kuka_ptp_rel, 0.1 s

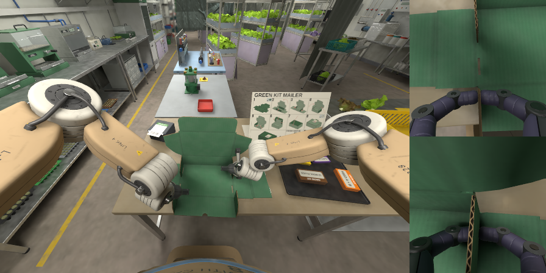R joints 84 13 -125 91 -40 -37 -107, 478 -132 7, 53 8 -84, 2 -100 -9, 0, tips 0 -7 129, 0 7 130. L joints 97 -1 -126 120 -66 -34 -63, 343 119 57, 41 -2 -91, -4 -100 0, 0, tips 0 9 128, 0 -6 129. Torso joints 529. Base. Head 0 44. Camera 99 -1 603, 72 0 -70, 0 -100 0

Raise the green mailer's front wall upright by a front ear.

R: PTP_REL {A1 -0.27, A2 -0.08, A3 -0.15, A4 -0.31, A5 0.35, A6 -0.02, A7 -0.25}
L: PTP_REL {A1 -0.12, A2 1.49, A3 0.71, A4 -3.37, A5 1.65, A6 4.55, A7 -4.93}
SET_torso({t1 1.9})
